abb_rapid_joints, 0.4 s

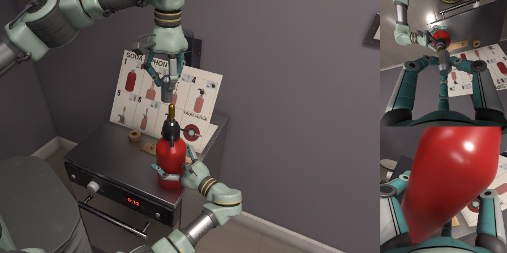R joints 37 4 2 66 -125 114 155, 563 -22 90, -1 100 0, 100 1 0, 87, tips 0 -68 146, 28 32 146, -29 32 146. L joints 120 -3 -91 45 -119 139 124, 541 -26 373, -1 -1 -100, -59 81 0, 23, tips 0 20 146, 16 -10 146, -17 -10 146. Torso joints 226. Base. Camera 141 -499 725, 57 54 -62, 72 -69 6
T_ROB_R: MoveAbsJ [37.0,3.6,1.7,66.3,-125.1,114.4,155.3], vmax, fine, tool0;
T_ROB_R: g_MoveTo 87.1;
T_ROB_R: Set_thumb [0.0,-68.4,145.7];
T_ROB_R: Set_index [28.3,32.2,145.5];
T_ROB_R: Set_middle [-28.8,32.3,145.8];
T_ROB_L: MoveAbsJ [119.9,-3.5,-91.0,44.7,-119.2,139.5,124.3], vmax, fine, tool0;
T_ROB_L: g_MoveTo 23.4;
T_ROB_L: Set_thumb [0.0,20.1,145.8];
T_ROB_L: Set_index [16.4,-9.9,146.1];
T_ROB_L: Set_middle [-17.2,-9.8,145.8];
Set_torso [226.3];
Set_base [0.0,0.0,0.0];

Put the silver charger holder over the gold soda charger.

T_ROB_R: MoveAbsJ [37.0,3.7,1.7,66.5,-125.3,114.3,155.5], vmax, fine, tool0;
T_ROB_R: g_MoveTo 72.4;
T_ROB_R: Set_thumb [0.0,-39.2,146.9];
T_ROB_R: Set_index [17.7,10.7,141.9];
T_ROB_R: Set_middle [-17.8,10.3,142.6];
T_ROB_L: MoveAbsJ [120.3,-7.4,-92.7,38.0,-120.1,140.1,124.8], vmax, fine, tool0;
T_ROB_L: g_MoveTo 8.4;
T_ROB_L: Set_thumb [0.0,2.1,136.8];
T_ROB_L: Set_index [-6.6,3.1,132.1];
T_ROB_L: Set_middle [3.8,4.2,131.8];
